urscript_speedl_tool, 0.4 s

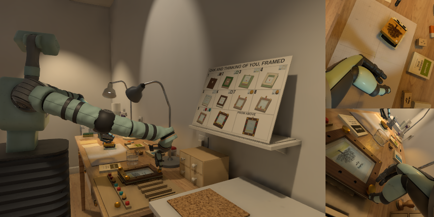R -21 379 996, 0 100 0, -30 0 95, 30, tips 12 18 105, 17 60 105, 4 61 106. L -356 334 1387, 88 42 23, 47 -85 -24, 13, tips 10 -16 105, 17 -43 105, 3 -42 105. Base. Camera 445, 0 9 100, 100 1 0

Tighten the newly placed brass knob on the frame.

speedl(in_tool([0.004, -0.001, 0.011, 0.00, 0.00, -0.01]), a=5) # right
rq_move(187) # right
set_thumb([0.000, 0.016, 0.001]) # right
set_index([0.000, -0.010, 0.000]) # right
set_middle([0.000, -0.013, 0.000]) # right
speedl(in_tool([-0.001, 0.001, -0.002, 0.00, 0.00, 0.00]), a=5) # left
rq_move(213) # left
set_thumb([0.000, 0.000, 0.000]) # left
set_index([0.000, 0.000, 0.000]) # left
set_middle([0.000, 0.000, 0.000]) # left
set_base([0.000, 0.000, 0.000])
